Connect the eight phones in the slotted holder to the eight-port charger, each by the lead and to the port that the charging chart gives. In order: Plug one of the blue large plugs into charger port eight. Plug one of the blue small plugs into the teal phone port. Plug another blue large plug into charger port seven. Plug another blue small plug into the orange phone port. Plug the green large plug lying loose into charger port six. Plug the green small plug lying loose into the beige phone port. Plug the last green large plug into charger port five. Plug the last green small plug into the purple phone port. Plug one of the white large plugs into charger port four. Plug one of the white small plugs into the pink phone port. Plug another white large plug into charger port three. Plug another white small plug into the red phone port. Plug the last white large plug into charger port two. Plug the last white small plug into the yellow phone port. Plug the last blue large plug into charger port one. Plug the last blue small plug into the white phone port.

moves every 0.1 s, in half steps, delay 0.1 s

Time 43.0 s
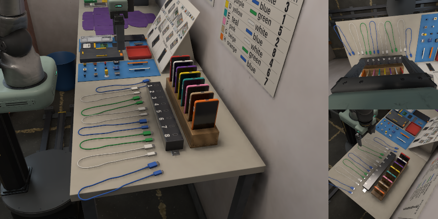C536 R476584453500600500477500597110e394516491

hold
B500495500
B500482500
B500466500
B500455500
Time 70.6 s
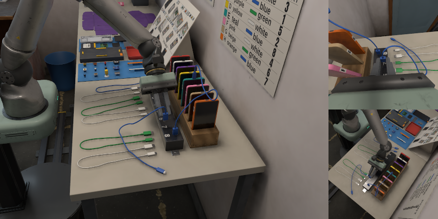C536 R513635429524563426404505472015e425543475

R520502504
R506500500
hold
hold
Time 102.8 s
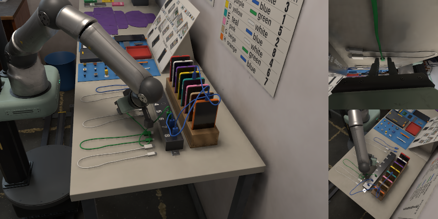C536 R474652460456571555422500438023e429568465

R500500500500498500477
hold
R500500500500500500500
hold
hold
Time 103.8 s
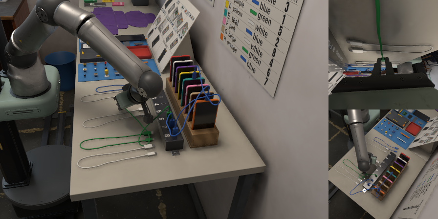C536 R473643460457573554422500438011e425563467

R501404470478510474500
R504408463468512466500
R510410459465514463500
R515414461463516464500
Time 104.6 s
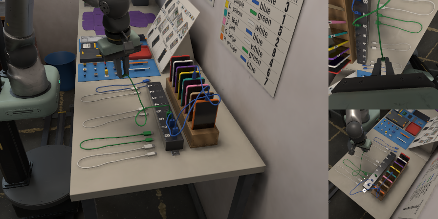C536 R479607445506599514413512452011e401540485

R553442474456520474500
R568450475456520476500
R591466478455520482500
R607482480459518488500
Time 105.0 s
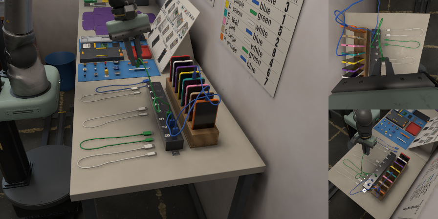C536 R495594439524594475408513463011e400537494

R621500483464514494500
R622510486466510499500
R624516486467510502500
R620522485470510501500
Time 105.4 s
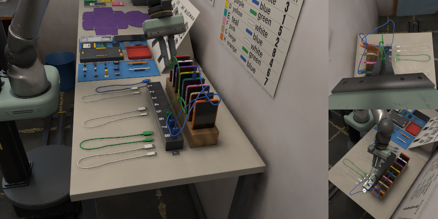C536 R521595435522584450405506469011e423549493

R601538490471508502500
R579552497476506501500
R546552499485504500500
R518544498493502502500
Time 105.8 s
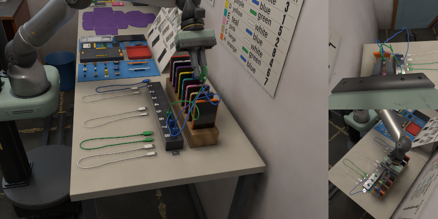C536 R538603434518575436404501473011e438562494

R503524499
R500510500
R498502499
hold
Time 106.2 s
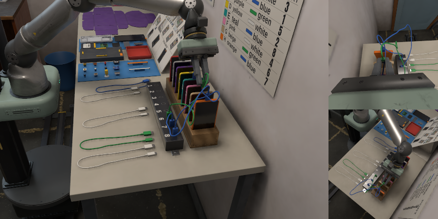C536 R539607434518574435404500473011e441565495

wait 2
R500482500500502500500
R504464501499504502500
R521468506
R538486508
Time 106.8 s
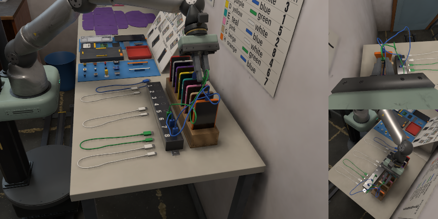C536 R539603434516574434403499475011e442566495

R530514505
R510534502
R493532497
R482518497
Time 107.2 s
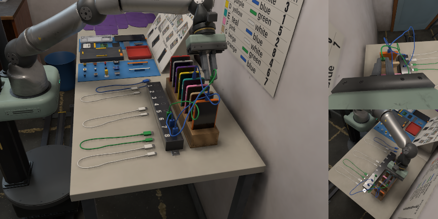C536 R544605435516574434403499475011e448574495

R474506494
R474500494
R484500496
R494500500500502500500
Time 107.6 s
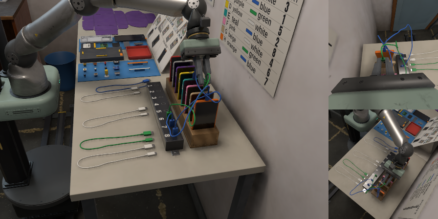C536 R540607434516574434403499475011e443567495

hold
hold
hold
R501508503498500499500
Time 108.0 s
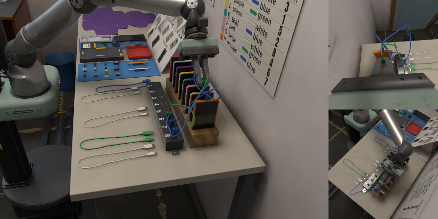C536 R539607434516574434403499476011e442566496

R500514504496498500500
R501512503
R500510500
R500510500
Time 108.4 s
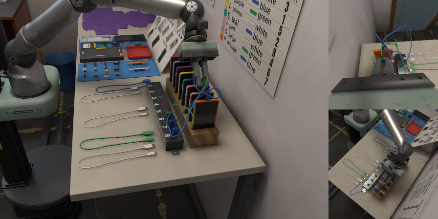C536 R539610434516572433403498475011e442566496

R500512500
R500516500
R500520500
R500518500
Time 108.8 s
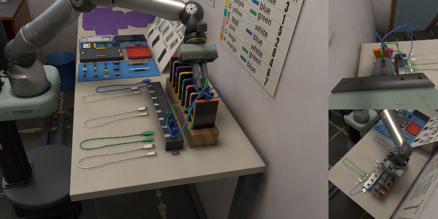C536 R539611434517572432403499475011e442565497

hold
hold
R500506500
R500502500502500501514
R500500500502500501508
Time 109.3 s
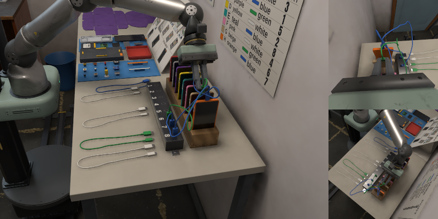C536 R539612435516572432403499475011e442565497

hold
hold
R499498502
R497488512
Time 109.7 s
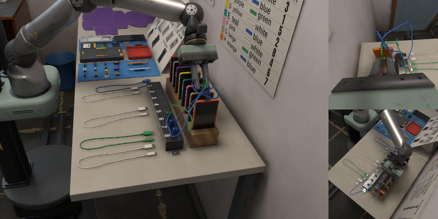C536 R539612435516572433403498475019e442566497

R495472524
R489446528
R482426525501502498500
R461416517506508496500
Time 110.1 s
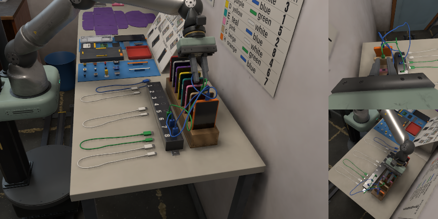C536 R537603439516572433403499475019e438561499

R440422504514514493505
R419452487525522486500
R405486480533530481500
R398504475537534478500
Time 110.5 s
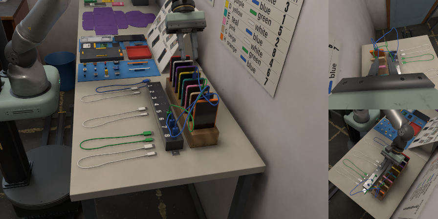C536 R522590439515580441401510489024e425549497

R400504476537534478500
R400504476536534480500
R406508476536534480504
R418516479536534480500
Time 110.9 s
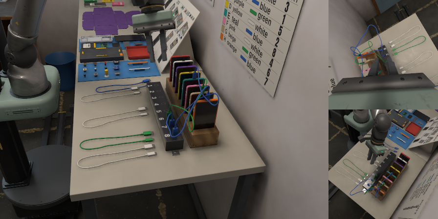C536 R503591435516589458404524516024e411541495

R435526481537534478497
R454536486535534477500
R468544489534534479500
R483554493536534480500
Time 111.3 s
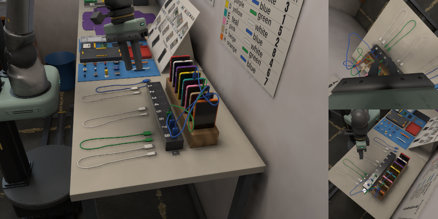C536 R488597431524595478418532547025e399537494

R492560493537534478500
R500564494537534478500
R505566498534532479500
R509570499534532479504
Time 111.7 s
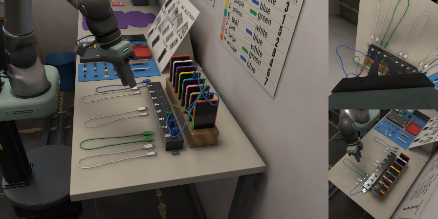C536 R486610429536593497439527575025e398537490

R510574497535534477500
R512580496535534477497
R517586500534532479500
R523584502529526481500
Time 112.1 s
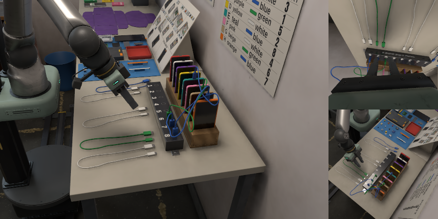C536 R488626429552585509464512593026e399540482

R528576505520518487500
R530552505509510493500
R526530506503504497500
R515512506
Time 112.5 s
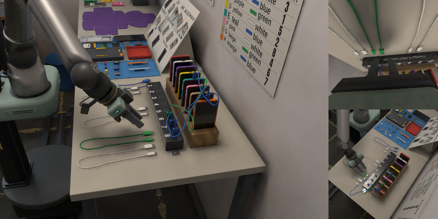C536 R494642429562577513479500598026e404546473

hold
hold
hold
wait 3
R506512500
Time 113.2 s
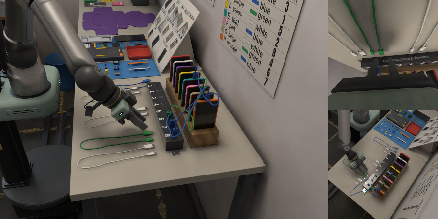C536 R496644430563577513480500598026e405547473

R511522500500498500500
R513528501
R510530502
R508526501498498499500
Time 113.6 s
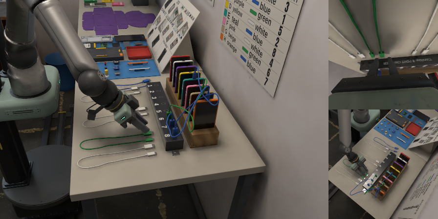C536 R498648430562577514479500598026e407549470

R503518499
R500508500500500500500
hold
R500500500
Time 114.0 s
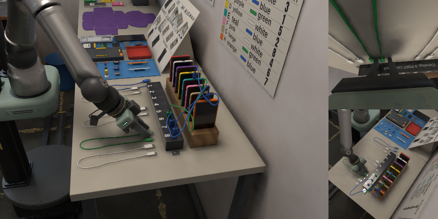C536 R498652430562577514478500598026e408551468

R498500499500500500474
hold
R500500500
hold
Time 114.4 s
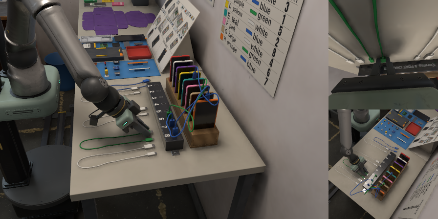C536 R498652430562577514478500598015e408551468

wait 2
R484492496
R464486492497498501500
R436486483491494505500
R414490479486490507500
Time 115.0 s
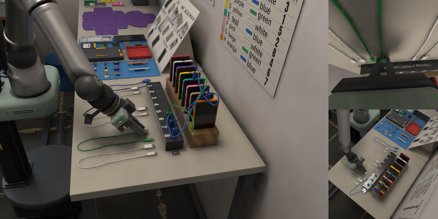C536 R491650428561578513476503597015e404547470

R404486486480484512500
R412476500474480516500
R443462525469476520500
R473450547463472522500
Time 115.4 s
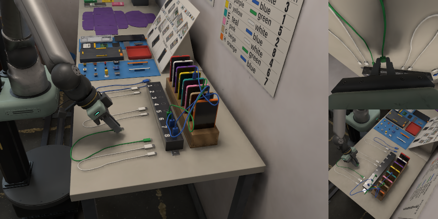C536 R474646427553585507464515592015e397542476

R492444559461470523500
R495442561461468523500
R495444561461470521500
R495446561460470521500
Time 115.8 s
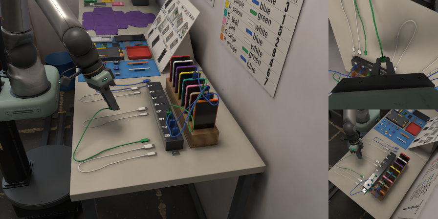C536 R471634440538592491440532574015e390534494

R499448558459470522500
R503454553461470523500
R512466541461470521500
R522480530461470521500
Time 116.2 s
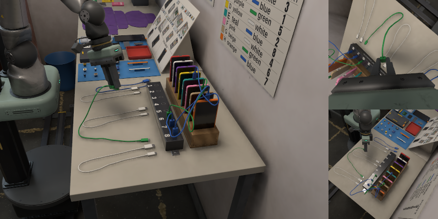C536 R471623452527592470420539547015e382531506

R531492519461472523500
R537502510459472522500
R544512502460470521500
R550518498461468521500
